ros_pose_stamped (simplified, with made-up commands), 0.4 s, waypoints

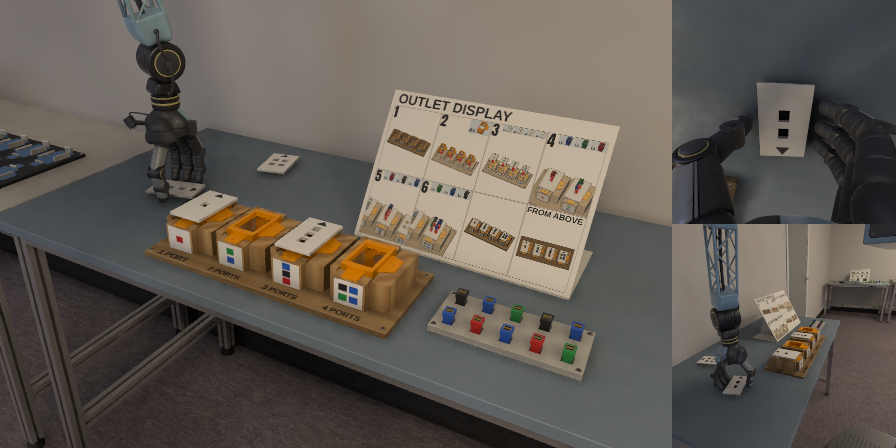R 572 335 26, 0 0 -100, 88 47 0, 85, tips 0 -55 176, 30 54 178, 0 53 178, -30 54 178. Camera -120 -791 577, 66 60 -46, 68 -74 1
pose: {position: {x: 0.5723, y: 0.3354, z: 0.0258}, orientation: {x: 0.515, y: 0.857, z: 0.001, w: 0.000}}
gripper: {position: 0.0853}
thumb: {thumb_x: 0.0000, thumb_y: -0.0553, thumb_z: 0.1761}
index: {index_x: 0.0303, index_y: 0.0539, index_z: 0.1779}
middle: {middle_x: 0.0000, middle_y: 0.0533, middle_z: 0.1779}
ring: {ring_x: -0.0303, ring_y: 0.0539, ring_z: 0.1782}

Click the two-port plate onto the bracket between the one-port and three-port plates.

pose: {position: {x: 0.5725, y: 0.3350, z: 0.0266}, orientation: {x: 0.515, y: 0.857, z: 0.001, w: 0.000}}
gripper: {position: 0.0703}
thumb: {thumb_x: 0.0000, thumb_y: -0.0477, thumb_z: 0.1761}
index: {index_x: 0.0303, index_y: 0.0455, index_z: 0.1779}
middle: {middle_x: 0.0000, middle_y: 0.0449, middle_z: 0.1779}
ring: {ring_x: -0.0303, ring_y: 0.0459, ring_z: 0.1782}
